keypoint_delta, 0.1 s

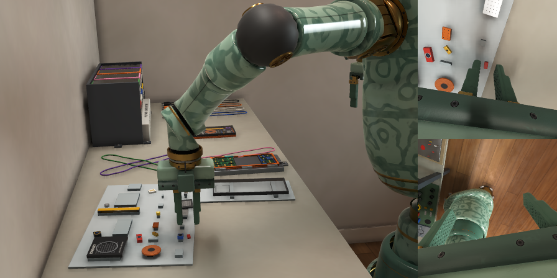R 474 395 1565, 1 100 -1, 76 0 65, 110. L -58 480 959, 0 100 1, 100 0 4, 23. Base. Camera 1285, -1 31 95, 100 3 0

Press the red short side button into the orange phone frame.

R500500500 L499508497499501502500501495 B500500500
